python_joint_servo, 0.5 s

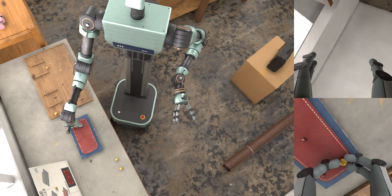R joints 19 8 61 7 -79 83, 504 -313 885, 1 -2 -100, 6 -100 2, 9, tips 0 -15 129, 12 10 130, -12 13 130. L joints -48 25 136 -58 -40 19, 384 372 1171, 90 36 -23, -43 78 -45, 126, tips 0 75 145, 12 -74 147, -12 -74 147. Torso joints 945. Base. Camera 852 142 2539, -37 -1 -93, -19 98 7
right.servo_j([0.325, 0.144, 1.062, 0.117, -1.387, 1.443])
right.gripper.move(0.009)
right.move_thumb(0.000, -0.015, 0.129)
right.move_index(0.012, 0.010, 0.130)
right.move_middle(-0.012, 0.013, 0.130)
left.servo_j([-0.839, 0.434, 2.378, -1.018, -0.701, 0.325])
left.gripper.move(0.126)
left.move_thumb(0.000, 0.075, 0.145)
left.move_index(0.012, -0.074, 0.147)
left.move_middle(-0.012, -0.074, 0.147)
torso.move(0.945)
base.move(0.000, 0.000, 0.000)

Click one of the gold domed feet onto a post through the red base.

right.servo_j([0.342, 0.140, 0.996, 0.112, -1.342, 1.437])
right.gripper.move(0.000)
right.move_thumb(0.000, -0.006, 0.125)
right.move_index(0.012, 0.005, 0.127)
right.move_middle(-0.012, 0.005, 0.126)
left.servo_j([-0.831, 0.425, 2.379, -1.005, -0.698, 0.303])
torso.move(0.944)
base.move(0.000, 0.000, 0.001)
